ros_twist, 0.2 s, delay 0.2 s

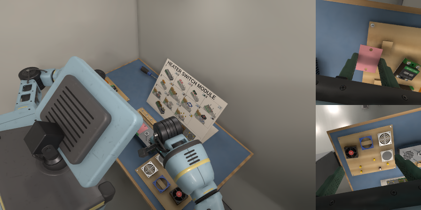R 407 -145 238, 0 0 -100, 0 100 0, 110. L 428 378 53, 0 0 -100, 11 99 0, 45. Base. Camera 146 -379 973, 44 48 -76, 77 -64 4

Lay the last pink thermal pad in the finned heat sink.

right_twist: {linear: {x: 0.000, y: 0.000, z: 0.000}, angular: {x: 0.00, y: 0.00, z: 0.00}}
right_gripper: {position: 0.110}
left_twist: {linear: {x: 0.107, y: -0.237, z: 0.035}, angular: {x: 0.00, y: 0.00, z: 0.16}}
left_gripper: {position: 0.043}
cmd_vel: {linear: {x: 0.000, y: 0.000}, angular: {z: 0.00}}
